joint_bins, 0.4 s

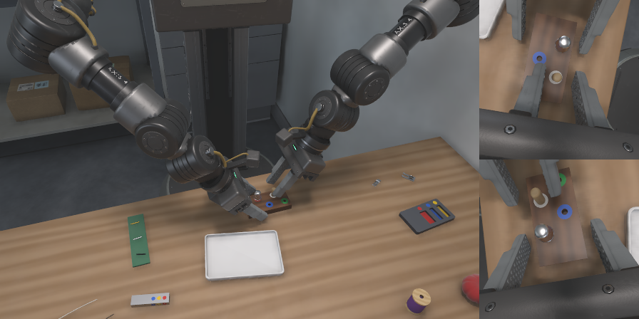R joints 89 14 -126 82 -18 19 70, 548 1 22, -8 61 -79, 99 13 0, 66. L joints 92 22 -121 99 -30 2 82, 528 50 46, 6 -50 -86, -99 -12 0, 30. Torso joints 677. Camera 1049 -129 650, -71 13 -69, 17 98 1

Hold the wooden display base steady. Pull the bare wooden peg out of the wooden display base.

126 127 128 125 128 128 127 153 126 127 128 126 128 128 127 69 128
